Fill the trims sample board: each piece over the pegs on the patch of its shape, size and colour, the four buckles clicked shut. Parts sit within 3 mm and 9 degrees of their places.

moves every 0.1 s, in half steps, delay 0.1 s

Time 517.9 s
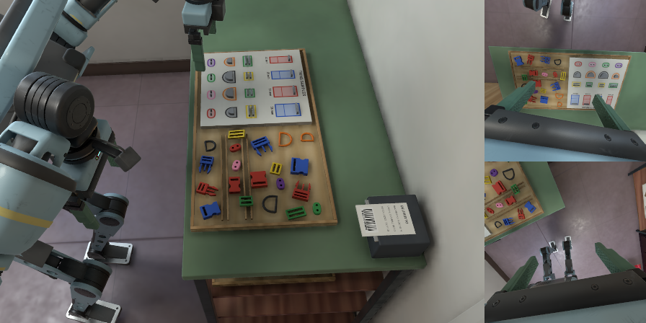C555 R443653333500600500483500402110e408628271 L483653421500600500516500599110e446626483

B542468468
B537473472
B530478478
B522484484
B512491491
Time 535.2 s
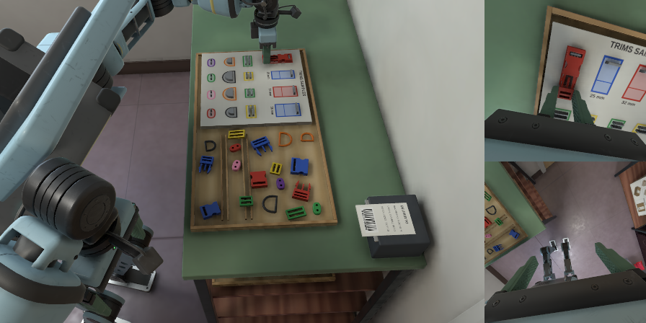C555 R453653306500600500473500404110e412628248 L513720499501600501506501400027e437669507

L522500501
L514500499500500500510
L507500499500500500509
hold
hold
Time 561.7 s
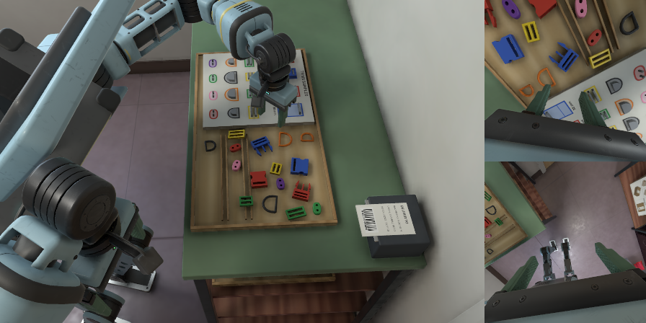C555 R453653306500600500473500404110e411627248 L512712426500600501430499572055e467660485

L476514383500552500500e553492431
L478514389500554500500e548488426
L479514406500552500500
L485516429497548501500
L490512453497540501500
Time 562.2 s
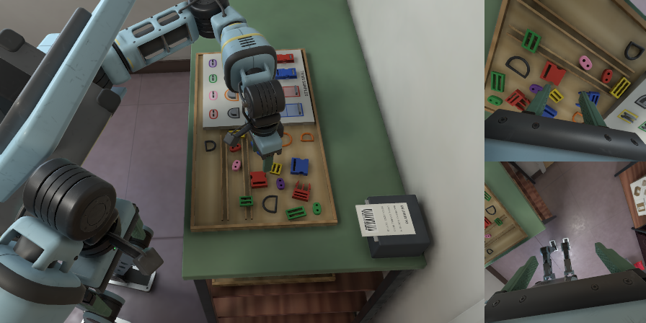C555 R453653306500600500473500404110e411628249 L506716396500600501476499597055e478659467

L494510474500528500500
L498504487500514500500
hold
hold
hold
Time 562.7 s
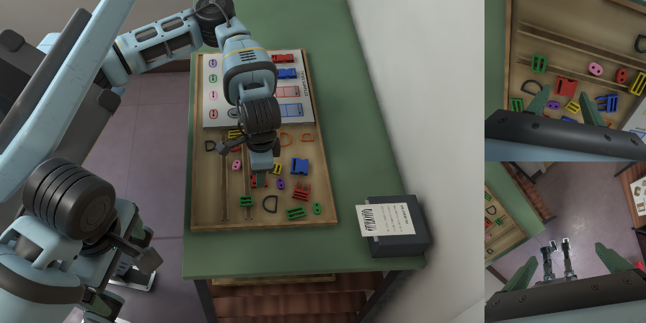C555 R453653306500600500473500404110e411628249 L505718392499600501489499599055e480659464

hold
L502510501
L501520503498500499500
L499528502
L500528500
L500524500
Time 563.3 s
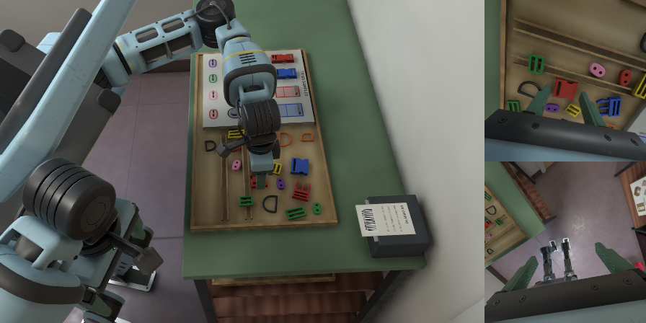C555 R453653306500600500473500404110e411628249 L505723393500600500489500599055e480662465

L500516500
L500508500
L500504500500500500460
L500502500500500500460
L500502500500500500460
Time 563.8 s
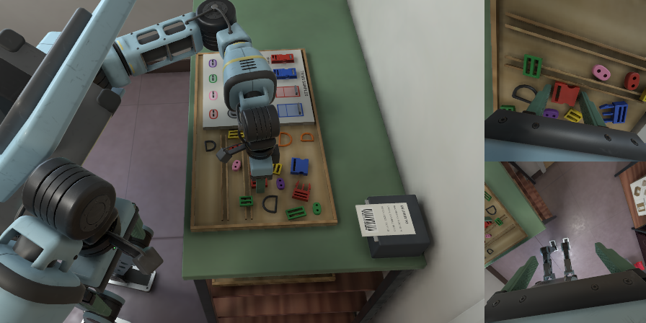C555 R453653306500600500473500404110e411628249 L505725392500600500489500599043e480663465

L500502500500500500490
L500500500500500500490
L500490500500500500490
L501478503
L505460516500494500500
L513450535500486500500
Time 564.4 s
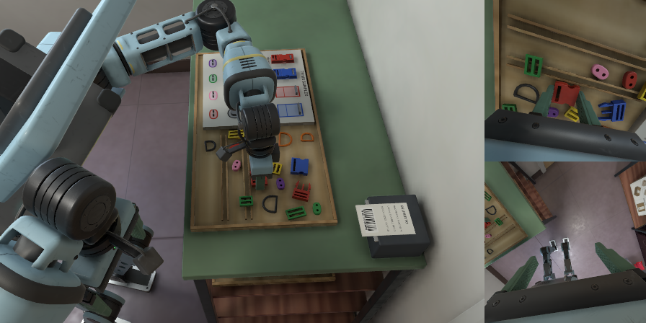C555 R453653306500600500473500404110e411628249 L505722393500600500489500599043e479661466

L523456566500468500500e472480546
L531470593502452501500e462484559
L535482609502442501500
L536488612500440500500
L538492613500438500500
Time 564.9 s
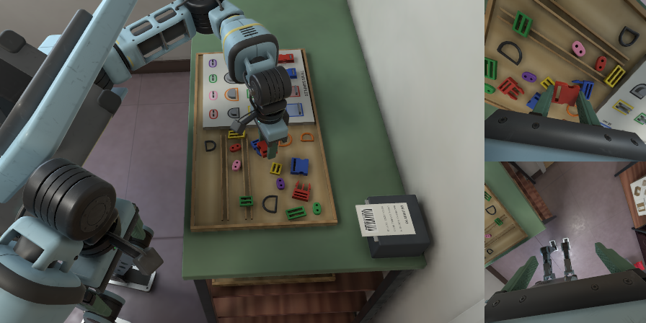C555 R453653306500600500473500404110e411628249 L513713418499600500447500585043e470660481

L538498613502438501500
L538502613502438501500e463508541
L537506610501438498500e463504537
L537508610501438498500e470504529
L536512607500438500500
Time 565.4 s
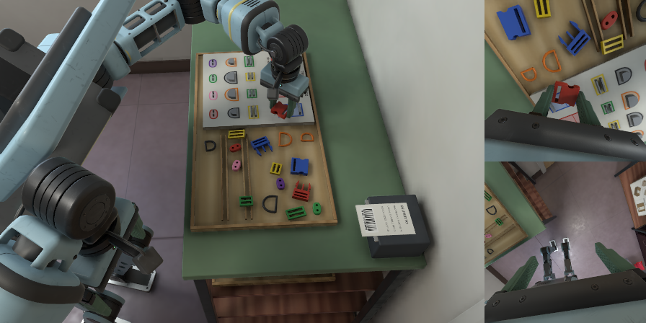C555 R453653306500600500473500404110e411627248 L522713445499600500412499547043e460662492

L531514593502438501500
L524516575503440499500
L517512551501452498500
L511510529500468500500
L505506512500484500500
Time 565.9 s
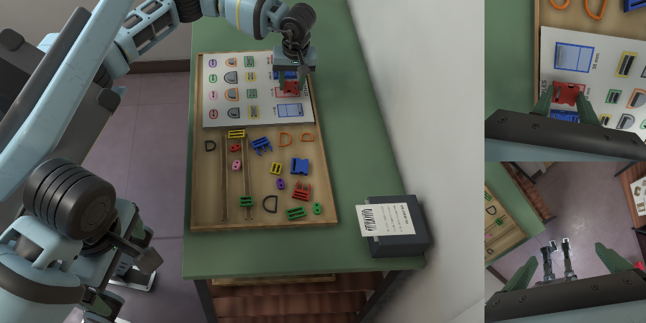C555 R453653306500600500473500404110e411627248 L529717466499600500400499496043e458664494

L501502503
hold
hold
L500506500503500499500
L500510500
